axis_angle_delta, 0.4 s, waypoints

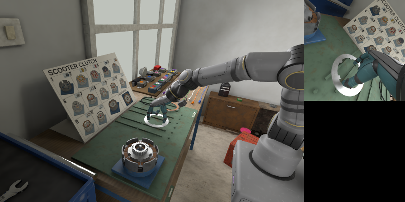R 514 53 891, 0 1 -100, 98 19 0, 36, tips 13 6 106, 13 74 106, 5 36 62. Base. Camera 303 620 1279, 35 -82 -45, -90 -42 7

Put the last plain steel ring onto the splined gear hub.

position: -1.8 11.7 2.8; rotation: 0.06 0.01 1.00 10.3; gripper: 5.6; thumb: 0.0 -1.1 -0.2; index: 0.0 1.1 -0.1; middle: 0.0 0.0 -0.1
base: 0.0 0.0 0.0
